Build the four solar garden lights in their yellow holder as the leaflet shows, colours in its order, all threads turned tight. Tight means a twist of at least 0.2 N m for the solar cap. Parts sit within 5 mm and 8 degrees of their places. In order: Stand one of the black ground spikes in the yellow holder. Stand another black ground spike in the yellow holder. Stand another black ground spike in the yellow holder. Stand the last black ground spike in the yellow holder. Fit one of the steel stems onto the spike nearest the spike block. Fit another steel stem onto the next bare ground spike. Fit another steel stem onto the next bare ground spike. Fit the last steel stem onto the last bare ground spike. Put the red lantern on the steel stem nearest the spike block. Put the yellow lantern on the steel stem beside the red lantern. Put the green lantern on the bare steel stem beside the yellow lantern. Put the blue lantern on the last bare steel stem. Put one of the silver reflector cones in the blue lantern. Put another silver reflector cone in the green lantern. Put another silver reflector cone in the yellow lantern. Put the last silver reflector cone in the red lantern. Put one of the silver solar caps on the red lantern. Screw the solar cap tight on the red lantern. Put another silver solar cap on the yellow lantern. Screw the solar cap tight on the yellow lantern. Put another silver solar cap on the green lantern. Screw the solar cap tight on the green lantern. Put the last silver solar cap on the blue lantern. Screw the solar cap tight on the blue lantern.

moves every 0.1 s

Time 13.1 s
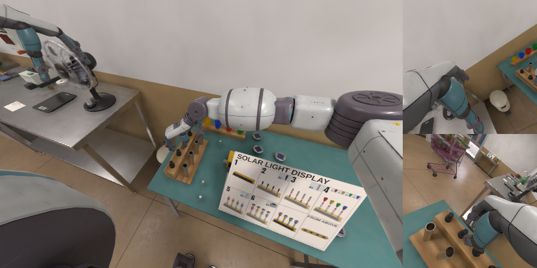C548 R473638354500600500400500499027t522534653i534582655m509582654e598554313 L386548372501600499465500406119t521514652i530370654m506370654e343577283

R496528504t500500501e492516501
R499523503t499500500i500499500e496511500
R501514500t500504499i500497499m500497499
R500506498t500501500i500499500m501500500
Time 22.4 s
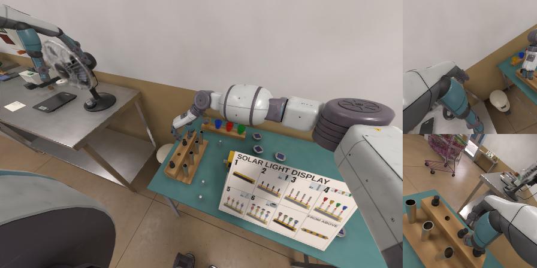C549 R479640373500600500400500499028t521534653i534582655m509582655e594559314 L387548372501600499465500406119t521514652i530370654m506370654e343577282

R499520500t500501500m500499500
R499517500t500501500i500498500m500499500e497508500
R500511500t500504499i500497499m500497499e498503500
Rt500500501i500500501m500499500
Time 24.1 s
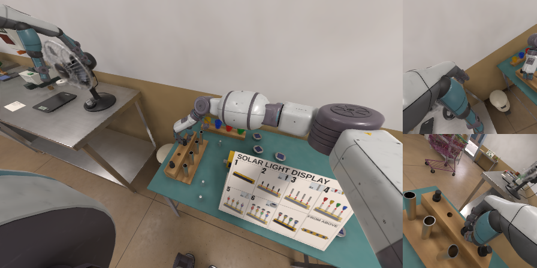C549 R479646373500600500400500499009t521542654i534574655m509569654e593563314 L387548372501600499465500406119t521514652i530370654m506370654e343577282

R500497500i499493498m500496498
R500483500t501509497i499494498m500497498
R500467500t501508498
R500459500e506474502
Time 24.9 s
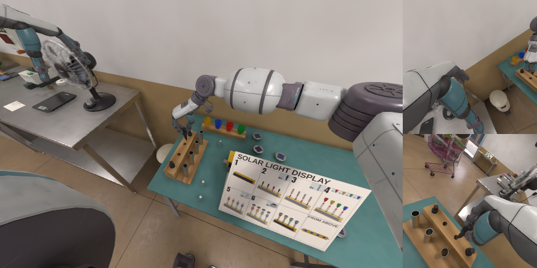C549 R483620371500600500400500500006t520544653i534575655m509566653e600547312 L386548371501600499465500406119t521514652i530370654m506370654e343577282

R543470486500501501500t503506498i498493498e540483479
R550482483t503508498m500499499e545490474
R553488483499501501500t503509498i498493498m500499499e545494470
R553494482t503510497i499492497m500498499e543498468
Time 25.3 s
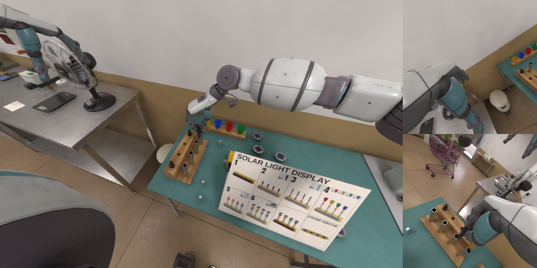C549 R502610364499600501400499501006t520544653i534575655m509566653e618542302 L386548371501600499465500406119t521514652i530370654m506370654e342577282

R553497482499501500500t503511497i499491497e541500466
R553502482499502500500e539503465
R554504482e537503463
R554507482499501500500e534504462
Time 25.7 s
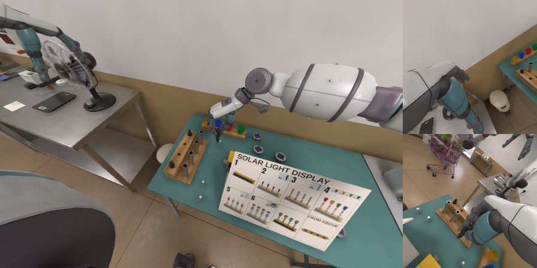C549 R525610357498600501400498503004t520545653i535575655m509564652e636542286 L386548372501600499465500406119t521514652i530370654m506370654e343577282

R553507482499501500500e532505461
R553510482499501500500e530506460
R553512483499501500500e527507460
R552513483499501500500e524507461
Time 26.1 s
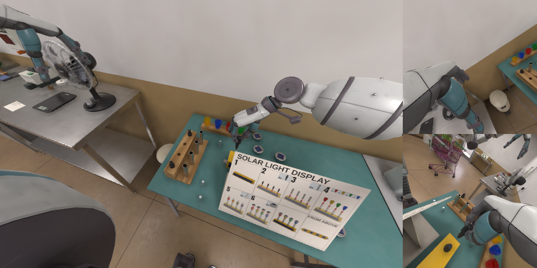C549 R548613349498600501400498505004t520545653i535575655m509564652e649545269 L386548372501600499465500406119t521514652i530370654m506370654e343577282

R551515483e522507461
R548519483500501499500e518507464
R544519485500502500500t504510498i497490497e515507467
R533521489
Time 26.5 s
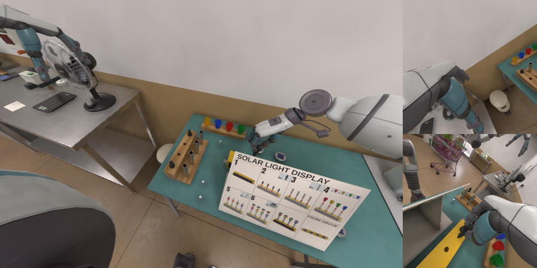C549 R569621342497600501400497507004t520545653i535575655m509564652e658548253 L386548372501600499465500406119t521514652i530370654m506370654e343577282

R523520493t504506498i498492497m500501500
R511516497t504507498i498491497
R504511499t504506498
R500506500
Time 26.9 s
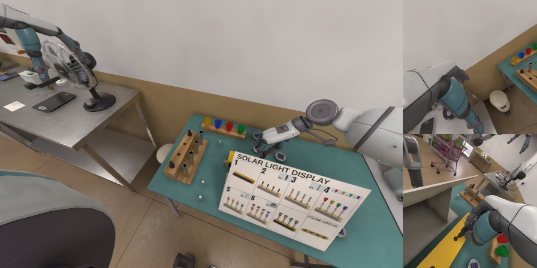C549 R575628340497600501400497507005t521544653i534575655m509565652e659551248 L386548371501600499465500406119t521514652i530370654m506370654e342577282

hold
hold
Rt503505499i499494498m500502501
hold
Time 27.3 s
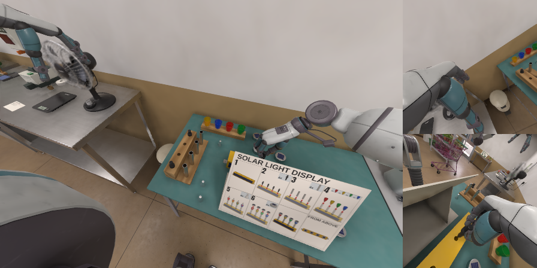C549 R575628340497600501400497507006t521544653i534575655m509565652e659552248 L386548371501600499465500406119t521514652i530370654m506370654e343577282

hold
R501503500t502505499
R502508500501500501500
R502515500
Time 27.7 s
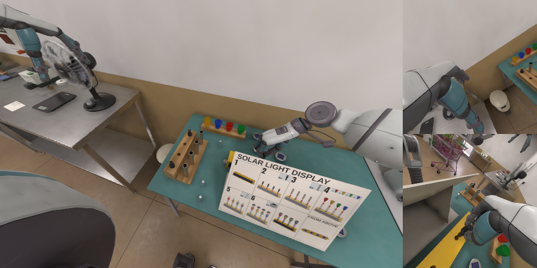C549 R575630340497600501400497507008t521543654i534574655m509567653e659553248 L386548371501600499465500406119t521514652i530370654m506370654e343577282

R501520500e498506501
R500523500e498507503
R500522500e498508503
R500524499i499495499e498511502
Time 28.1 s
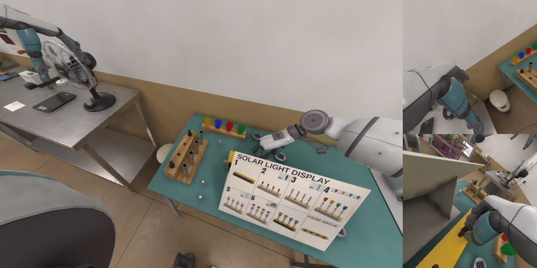C549 R576639340496600501400496507008t521543654i534574655m509567653e658556249 L386548371501600499465499406119t521514652i530370654m506370654e343577282

R500519500e497509501
R500514499e498506501
hold
hold
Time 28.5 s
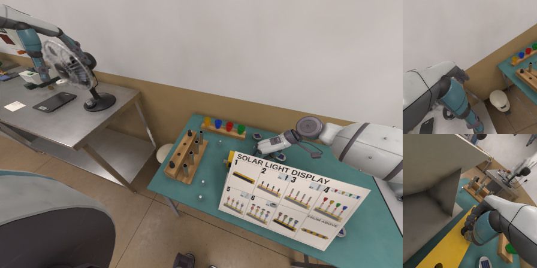C549 R576645340496600501400496507008t521543654i534574655m509567653e657559250 L386548372501600499465500406119t521514652i530370654m506370654e343577282

hold
hold
hold
R500502500t501503499i500497499
R500504500t499500500i500499500
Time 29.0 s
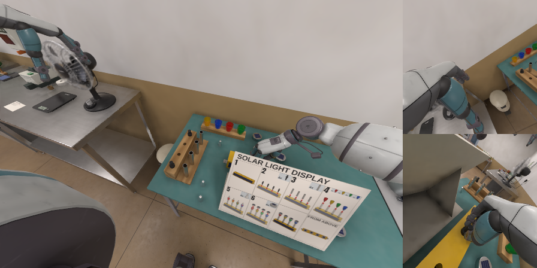C549 R576645340497600501400496507008t521543654i534575655m509567653e658559250 L386548372501600499465500406119t521514652i530370654m506370654e343577282

Rt500499500i500501500m500501500
hold
Rt501499500i500502500m500502500
Rt501499500m500503501
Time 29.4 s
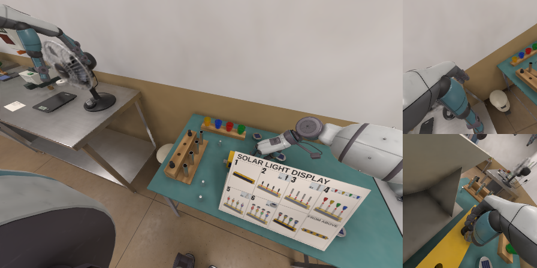C549 R576646340496600502400496507010t521541654i534576655m509567652e657559250 L386548372501600499465500406119t521514652i530370654m506370654e343577282

Rt501496500i500504500m500505501
Ri500502500m500506502
Rm500506502
R500499500t500499500m500506502
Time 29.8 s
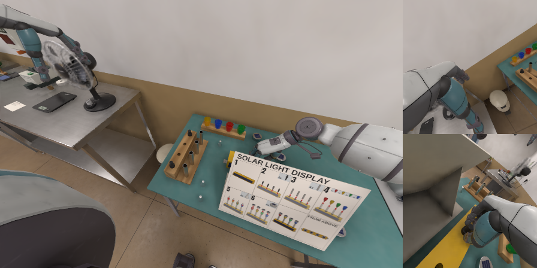C549 R576646340496600501400496507018t522537654i534579655m509573654e657559250 L386548372501600499465500406119t521514652i530370654m506370654e343577282

R499485501t500498500i500503500m500507501
R497471502t500495499i500506499m500509500
R487471508i500504499e498487510
R475480514t500497500m500505500e492490522
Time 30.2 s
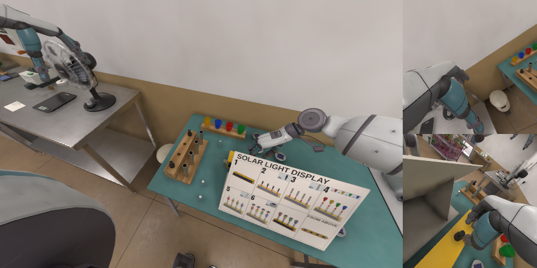C548 R572636342496600502400496507029t522533653i534583654m509582654e657556251 L386548372501600499465500406119t521514652i530370654m506370654e342577283

R462487521e486495533
R456489525499500499500e481497539
R452491526e477497542
R452490527e475496541
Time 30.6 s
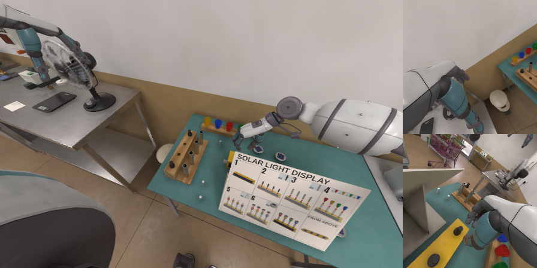C549 R553631352497600500400497507030t522533653i534583654m509583654e650554267 L387548372501600499465499406119t521514652i530370654m506370654e343577282

R452493526e473498540
R452495525e471499539
R452495526e469498538
R452495527501500499500
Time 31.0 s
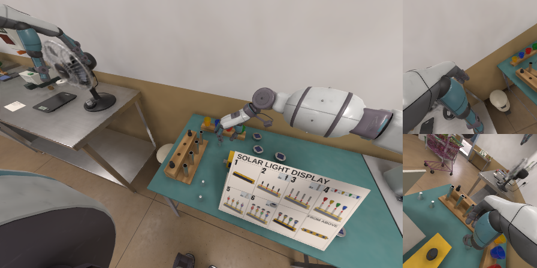C549 R532629364498600500400498507030t522533653i534583654m509583654e637553284 L387548372500600499465499406119t521514652i530370654m506370654e343577282

R452497527
R452498526e463500535
R452500526500501500500e461499533
R452500526e458501531
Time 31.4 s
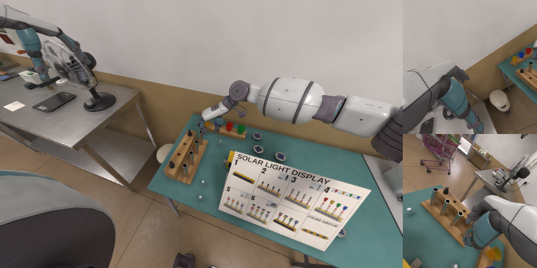C549 R512628375499600499400499508030t522533653i534583654m509583654e620552300 L386548372500600499465499406119t521514652i530370654m506370654e343577282

R452503526501500499500e456504529
R453507526e455506527
R456512525e455509523
R461514522e458510519
